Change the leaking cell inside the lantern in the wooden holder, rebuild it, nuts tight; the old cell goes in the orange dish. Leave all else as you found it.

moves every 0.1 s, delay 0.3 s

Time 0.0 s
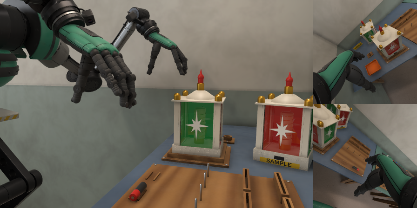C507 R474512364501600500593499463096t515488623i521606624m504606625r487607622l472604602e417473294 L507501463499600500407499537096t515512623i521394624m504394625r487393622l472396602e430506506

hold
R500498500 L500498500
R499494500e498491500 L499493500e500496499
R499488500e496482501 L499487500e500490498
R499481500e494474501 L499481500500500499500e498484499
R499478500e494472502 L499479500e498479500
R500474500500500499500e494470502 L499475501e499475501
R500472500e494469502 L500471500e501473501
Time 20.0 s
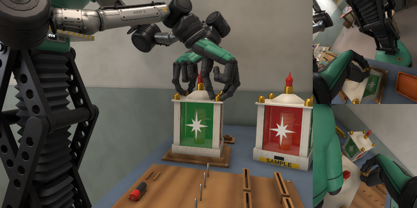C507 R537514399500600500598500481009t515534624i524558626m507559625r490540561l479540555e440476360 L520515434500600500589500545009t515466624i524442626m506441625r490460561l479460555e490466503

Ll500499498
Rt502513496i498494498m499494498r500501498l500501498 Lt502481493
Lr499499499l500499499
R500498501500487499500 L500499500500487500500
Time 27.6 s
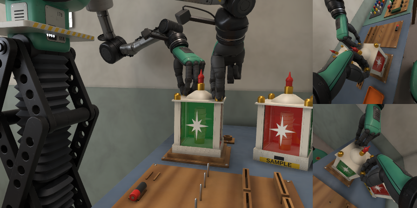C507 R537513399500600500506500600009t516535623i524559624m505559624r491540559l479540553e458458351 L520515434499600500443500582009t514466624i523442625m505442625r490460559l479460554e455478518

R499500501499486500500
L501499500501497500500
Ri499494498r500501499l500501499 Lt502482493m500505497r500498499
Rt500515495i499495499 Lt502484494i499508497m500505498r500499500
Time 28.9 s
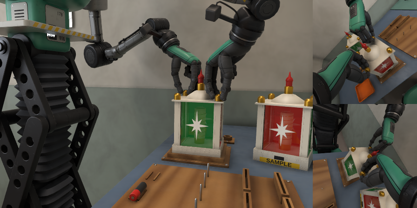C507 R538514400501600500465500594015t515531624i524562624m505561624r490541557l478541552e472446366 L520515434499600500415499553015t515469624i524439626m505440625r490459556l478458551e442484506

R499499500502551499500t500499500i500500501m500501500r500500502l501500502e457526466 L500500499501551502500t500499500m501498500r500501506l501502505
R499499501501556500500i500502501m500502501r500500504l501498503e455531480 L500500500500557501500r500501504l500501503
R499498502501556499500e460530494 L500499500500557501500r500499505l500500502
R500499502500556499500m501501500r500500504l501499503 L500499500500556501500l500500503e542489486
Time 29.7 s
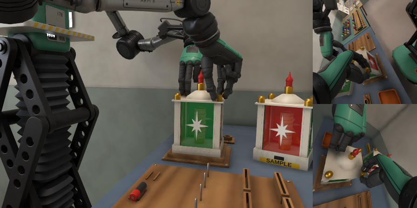C507 R537513399507600499581495558019t515530624i524563625m506564625r490540562l479539556e442468344 L520515434498600506528495596020t515471624i524435626m506436625r490459564l478461557e473473515

R502501499502535504500t500503501i500496500m499500500 L500500501496534501500t500501500m500504500
R500500499500506502500t501500500i499500500m500499500 L500500500499506501500t500496499i499501500m500501500r500500499l500500499
R499501500499473501500t501506498i499498499m500497498r500500499 L499500500500473500500t501491497i499503498m500502498r500500497l500500497
R499501500499450500500t501509497i499497499m500495498r500500497l501500497 L499500500500450500500t501488497i499504498m500503498
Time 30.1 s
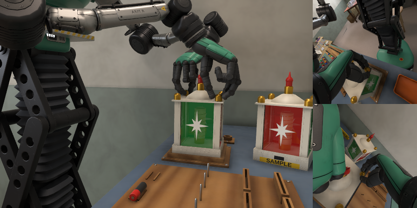C507 R537513399501600500599499486013t514532624i524560625m506560625r490540566l479539559e439476358 L520515434500600500587499549013t515468624i524440626m506440625r490460566l479461560e487468504

R499501500500440500500t500507498 L499500500500440500500t501489497m500504498r500500497l501500497e457514534
R500500499500439500500t500508498i500496499r500500497 L499499500499439500500t502489496i499505498r500500497l501500498
R500500499500440500500t500509497i500495498m500495498r500500497l501501497 L499499500499439499500r500500497l501500498
R501500499501440500500t500511497i499494498m500494498 L500499499499439499500t503488496i499506498m499506498r500500497l500500498e451512514
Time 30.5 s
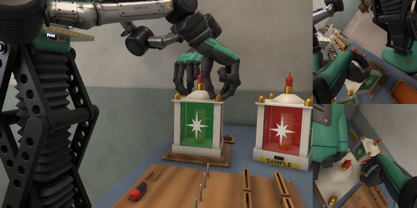C507 R537514399500600499596500527011t516533624i523559625m506560625r490540564l479539558e440474354 L520515434500600501560499580011t514466624i524441625m506441624r490460564l479461557e483470508

R501501499501438500500r500500497 L500498499499439500500t503488497r500500497l500500498
R501500500501438500500t499512496i499494498m500494498r500500497l500500498 L500498499499439499500l500500498e447521484
R500500500501446500500l500500498 L500498499499446499500m500505498r500499497l500499498
R500500500501455500500r499501497 L500498499499454499500
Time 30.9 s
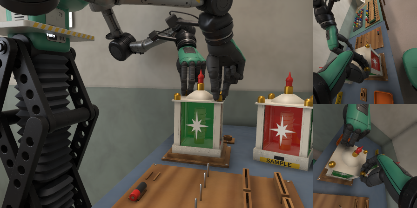C507 R537514399500600499545501589010t516534624i524559625m506559625r491540561l480540554e449464347 L520515434500600501480499598010t514466623i524441625m506441624r490460560l479460554e465474518

R500501501500460500500 L501498499500460499500
R500501501500472501500l500501499 L501498499500472499500r499499499l500499499
R500500500500486501500t499510497i499495498r500501499 L501498500500486499500t502489497m500504498
Rt500505498i499498499m500498499 L500499500t501495498i499503499m500502499
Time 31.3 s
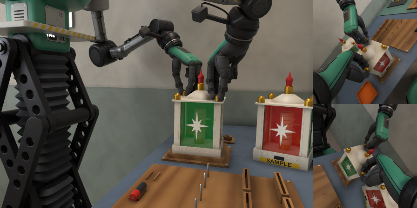C507 R538513399501600500475500597010t516534624i524559625m507559625r490541558l479540552e466453359 L520515434499600500421500561009t515466624i524441625m506442624r491459557l479460552e446482511

R500501500499500500500t501500500i500501500m500501500r500500501l500499501e501496497 L500499499500500500500t500500499i500499500m500499500r501501500l500501501
R500501500501509499500t500499500i500501500r500499501 L500499499500509501500t500501500
R499500499503521498500t500499500i500502500m500502500 L501498499500521503500t500501500i500498500m500498500
R499500499505530497500t499498500i500502500m500502500 L501499499500530504500t500502500i500498500m500498500
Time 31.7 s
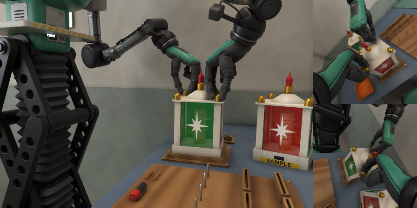C507 R538513399500600500458500591011t516533624i524559625m507559625r490541557l479541551e472445370 L520515434500600500411500545011t515466624i524440625m506441624r490458557l478459551e440484504

R499498499505533497500i500502500m500502500 L501499499500533504500t500502500i500498500m500498500
R499498500503541498500i500502500m500502500 L500499500500541503500
R499499501502551499500i500502500m500503500r500500502l501500502 L500499500500551502500m500499500e543483518
R498499502501556500500i500502500e455529479 L500500501500556501500
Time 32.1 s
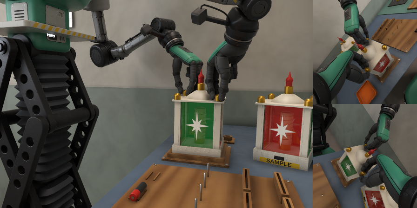C507 R538514399504600503486497599016t516531624i524561625m507562625r490540558l478539552e465452357 L520515433496600501429497570016t514469624i524438625m506439625r491459557l478460552e447482509

R499499501501556500500t499499500r500501504l500500504 L500500500500556501500i500499500m500498500r500501502l501501503
R500499501501556500500r500500504e468527505 L500500500500556500500t500501500r499499505
R501499501500556499500r500500502 L500500500500557501500r499500505
R501499501500558501500t500503500i500498500m500496500r500499504l501500503 L500500500499558501500t501497500i500503500m500503500r499500507l500500505e539490472
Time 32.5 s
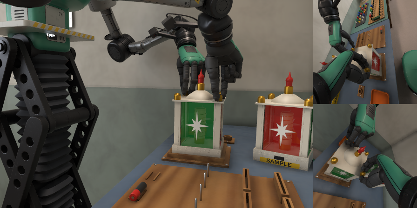C507 R537513400506600501553496585019t516530624i524564625m507565625r490540560l479539554e449462344 L520515434496600504490495599018t514470624i524437625m506438625r491459557l478460552e464476516

R502499500502560504500i500497500m500495500 L500500501497560501500i500504500
R502500500504555505500i500497500 L500501501495555501500i500504500m500504500
R501501499502534504500t500503501i500497501m500495500l500500501 L500500501496534501500t500502500i500504500m500504500
R500501500500506502500t500498501i500496501m499500500 L500500500499505500500t500498500i499501500m501500500
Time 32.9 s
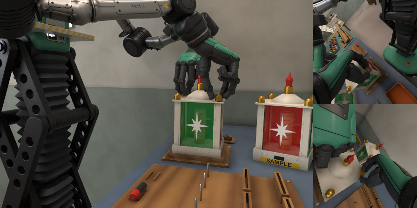C507 R537513399505600498598496522017t515531624i524563625m507563625r490540564l479539558e439472350 L520515434500600505564497577016t515469624i524438625m506438625r490460564l479461558e481471509

R500501500499473501500t500501500i499500500m499499500 L499500500500472500500t500492498i499503499m500502499r500500498l500500498
R499501500499450500500t501506498i499499499m500497499r500501499l500500499 L499500500500450500500t501487496i498505497m500504497r500500497l501500497
R499500499499441500500t501511497i499497498m500494498r500500497l500500497 L499500500500440500500i499506498
R500500499500440499500t501513496i499495498m500493497l501500497 L500499499499440500500t502488496i499507498m500506498r500500497l501499497e455512529
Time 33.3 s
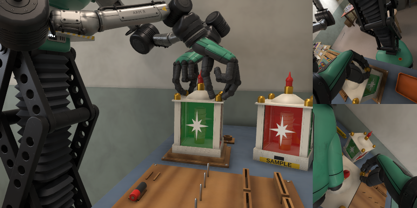C507 R537514400500600501599500488014t515531625i524559626m506561626r490540566l479539559e439477361 L520515434500600500586500552013t515468624i524440626m506440625r490460566l479461559e488468502

R501500500501440500500t500511496r500500497 L500499499499440500500t502488497r500500497
R501499499501439500500t500512496i499494498m500492497r500500497l501501498 L500499499499440499500m499505499l500500498e450513513
R501499500501438500500l500500498 L500499499499439499500r500500497l500500498
R501499500501439500500r500500497l500500498 L500499500499440499500e446520484
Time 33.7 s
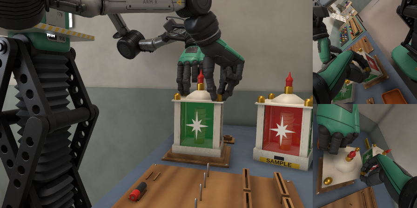C507 R537514399500600499577501563010t516534624i523559625m506559625r490540563l479539557e443469348 L520515434499600501521499598010t515466623i524441625m507441624r490460562l479460556e474473514

R500499501501446500500r500500497l500500498 L500499500499447499500m500504498r500499497l500499498
R500499501500455500500 L500499500500455499500
R500500501500460500500t499511496r500501498l500501498 L500499499501460499500
R500500500500472501500 L500499499501472500500r500499499l500499499
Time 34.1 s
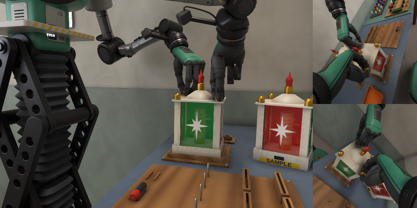C507 R538514399500600499505501600010t516534624i523559625m506559625r491540560l479539554e458459352 L520515434499600500442500581009t515466624i524441625m506441625r490460559l479460553e453479516

R499499500500486501500t499511497i499495499 L500499500501487500500t502489496i499505498
Rt499505499i500498500m500497499 Lt501495498i499502499m500502499
R500500500499500500500t500501500i500501500m500501500r500499501l500499501e501497496 Lt500501500i499500500m500499500r500501500l500501501
R500500500500510499500t500499500i500502500e492508478 L501499499500509501500i500499500
